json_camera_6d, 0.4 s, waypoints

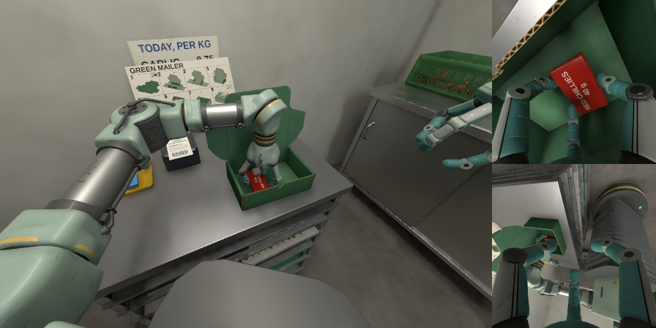R 368 -33 356, -49 58 65, -19 65 -73, 60, tips 0 -38 147, 33 19 147, -33 19 147. L 50 49 593, 0 75 66, -97 17 -19, 62, tips 0 47 147, 30 -19 146, -29 -19 146. Base. Head 11 41. Camera 1303, 0 -75 -66
{"right": {"position": [0.368, -0.033, 0.356], "rotation": [0.850, 0.485, 0.205, -0.195, 0.651, -0.734], "gripper": 0.060, "thumb": [0.000, -0.038, 0.147], "index": [0.033, 0.019, 0.147], "middle": [-0.033, 0.019, 0.147]}, "left": {"position": [0.050, 0.049, 0.593], "rotation": [0.256, 0.639, -0.725, -0.967, 0.171, -0.190], "gripper": 0.062, "thumb": [0.000, 0.047, 0.147], "index": [0.030, -0.019, 0.146], "middle": [-0.029, -0.019, 0.146]}, "base": [0.000, 0.000, 0.000], "head": [0.200, 0.722]}

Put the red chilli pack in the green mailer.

{"right": {"position": [0.368, -0.033, 0.356], "rotation": [0.851, 0.484, 0.204, -0.195, 0.651, -0.734], "gripper": 0.060, "thumb": [0.000, -0.038, 0.147], "index": [0.032, 0.020, 0.147], "middle": [-0.033, 0.020, 0.147]}, "left": {"position": [0.050, 0.049, 0.593], "rotation": [0.256, 0.639, -0.726, -0.967, 0.171, -0.190], "gripper": 0.087, "thumb": [0.000, 0.055, 0.147], "index": [0.044, -0.025, 0.146], "middle": [-0.044, -0.025, 0.146]}, "base": [0.000, 0.000, 0.000], "head": [0.199, 0.722]}
